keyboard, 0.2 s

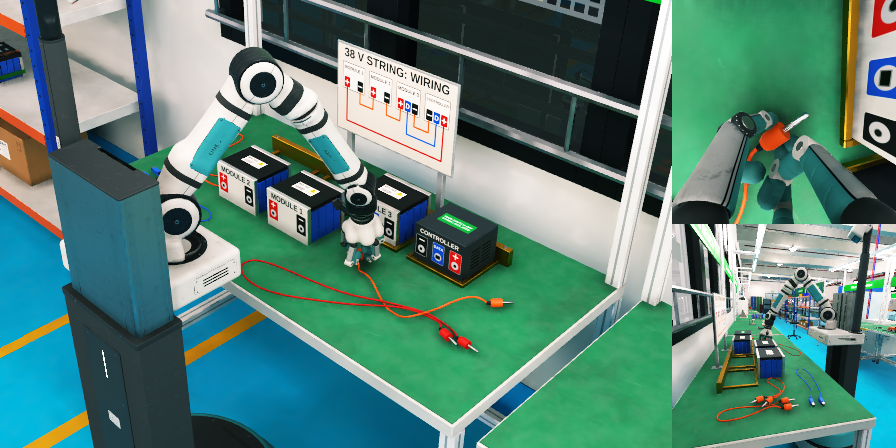R 81 1374 1969, 7 96 26, 97 0 -24, 11, tips 0 -25 151, -20 7 93, 6 5 139, -6 5 139, -26 -8 108. Base. Camera 1394, 0 54 84, 100 -1 0

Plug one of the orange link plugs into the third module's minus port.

> z17 thumb 0 -5 1 middle -1 1 0 ring 1 2 0
